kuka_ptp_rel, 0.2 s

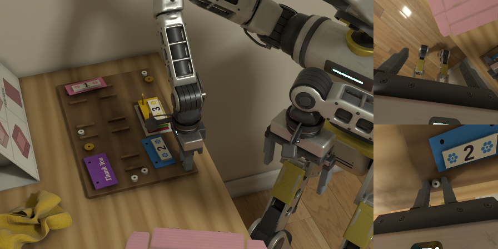R joints -45 132 17 127 -85 45 90, 333 -277 25, 0 0 -100, -54 -84 0, 25. L joints 112 22 -85 95 -68 101 -105, 401 49 268, 0 0 -100, 0 -100 0, 110. Torso joints 352. Base. Camera 1176 400 1159, -57 -46 -68, -63 77 1

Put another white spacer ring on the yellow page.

R: PTP_REL {A1 -0.07, A2 0.00, A3 0.02, A4 -0.02, A5 -0.02, A6 -0.03, A7 0.05}
R: GRIP(12.4)
